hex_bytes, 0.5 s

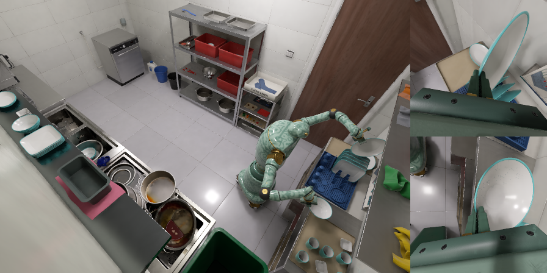R 814 1513 585, 39 92 -7, 88 -40 -27, 2. L 1341 1312 1067, 69 70 16, 13 10 -99, 3. Base. Camera 2499, 1 76 65, 100 -1 0

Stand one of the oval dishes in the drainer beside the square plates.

800800800800800800FFF579B5136797B93ABEDFFF800800800
